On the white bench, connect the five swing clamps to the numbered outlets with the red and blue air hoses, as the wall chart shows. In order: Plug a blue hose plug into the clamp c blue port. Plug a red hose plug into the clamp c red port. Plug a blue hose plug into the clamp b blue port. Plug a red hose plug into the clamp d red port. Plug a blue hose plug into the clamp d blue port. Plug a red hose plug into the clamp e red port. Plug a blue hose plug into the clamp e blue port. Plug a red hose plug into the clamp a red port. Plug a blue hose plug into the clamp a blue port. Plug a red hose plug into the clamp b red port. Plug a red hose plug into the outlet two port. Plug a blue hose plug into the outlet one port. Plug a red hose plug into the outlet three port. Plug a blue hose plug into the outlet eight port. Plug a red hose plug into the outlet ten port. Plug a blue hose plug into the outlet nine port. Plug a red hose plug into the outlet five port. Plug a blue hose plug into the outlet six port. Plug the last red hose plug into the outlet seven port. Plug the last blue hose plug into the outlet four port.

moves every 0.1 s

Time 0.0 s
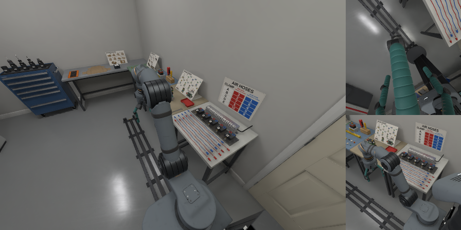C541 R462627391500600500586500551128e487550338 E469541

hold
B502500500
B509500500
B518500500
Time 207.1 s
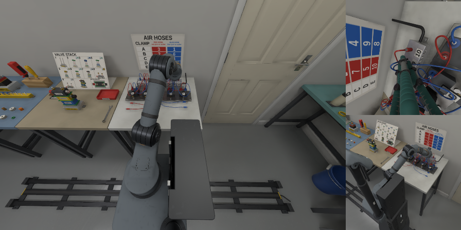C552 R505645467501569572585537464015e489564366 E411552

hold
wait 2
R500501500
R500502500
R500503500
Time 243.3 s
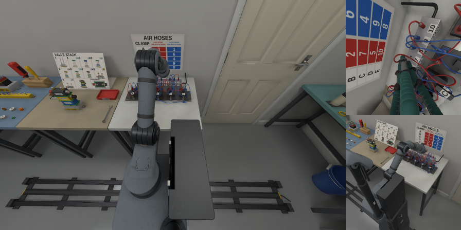C552 R486638466503569572587534464015e476557361 E411552

R504518505
R501511501
hold
hold
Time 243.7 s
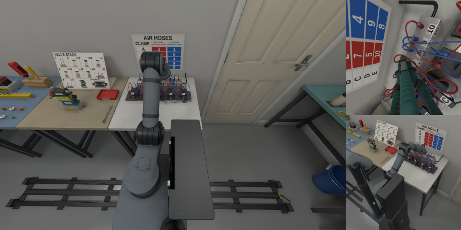C552 R487642467502569572587535464015e480560364 E411552

hold
hold
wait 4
Re495500501
hold
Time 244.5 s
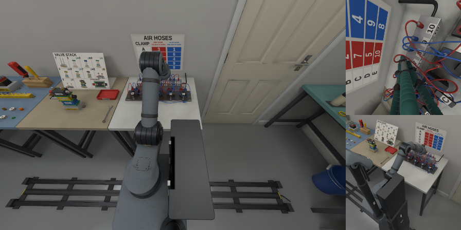C552 R486642467502569572586535464015e479560364 E411552

hold
R500500500e493501500
Re490502500
Re490502500
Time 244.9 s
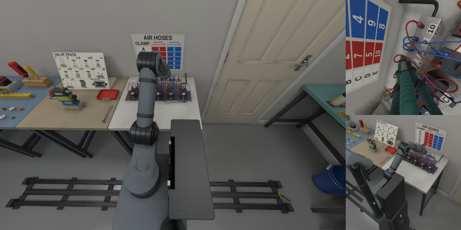C552 R486642467502569572586535464015e477560364 E411552

Re490502500
hold
R500501500e492504499
R501503500
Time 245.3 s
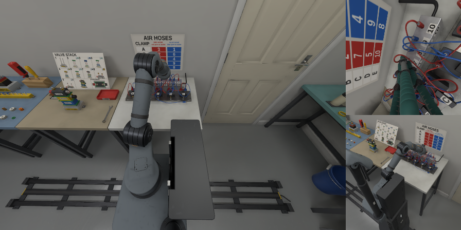C552 R486642467502569572587535464015e473561364 E411552

R500505501
R500506501
R501505501
R500505500501500501500
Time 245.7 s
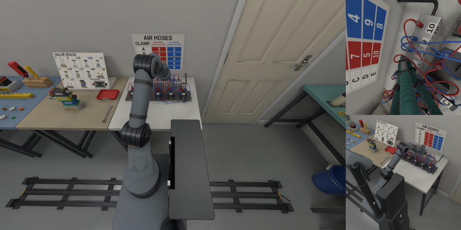C552 R486645467502569572586535464015e473563365 E411552

R499506500
R500506500500500500500
R500506500
R500507499
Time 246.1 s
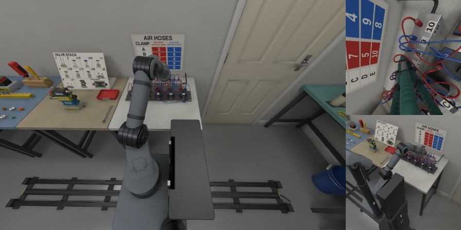C552 R486646468502568573586536464015e472565366 E411552

R500509499
R500511499
R500512499
R500514498
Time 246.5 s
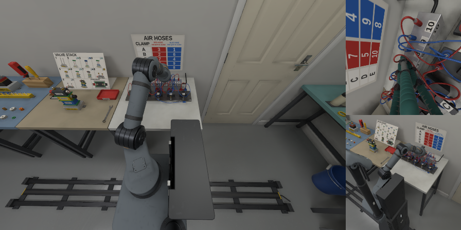C552 R486647468502567574586536465015e471566366 E411552

R500516498
R500518498
R500520499
R500519499
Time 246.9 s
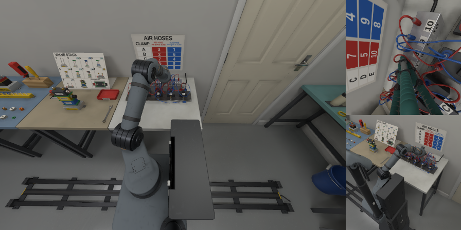C552 R486648468502567575586537465015e470568366 E411552

R500520499
R500523499
R500503503500500500500
hold
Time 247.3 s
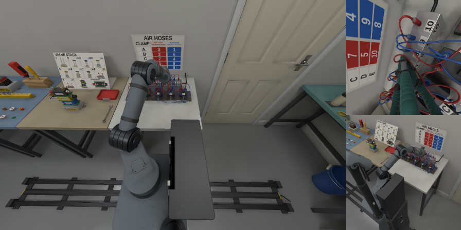C552 R486648468502566575586537466015e469570364 E411552

hold
hold
hold
hold
R500501502
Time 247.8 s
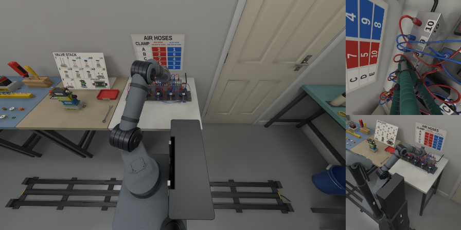C552 R486648468502566575586537466015e469569365 E411552

R500500502
hold
R500500502500500500500
hold
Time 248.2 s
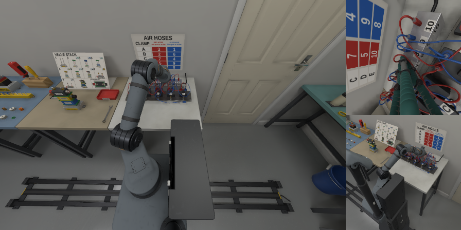C552 R486648468502566575586537465015e469569365 E411552

hold
R500500501500500500510
R500499501500500500506
hold
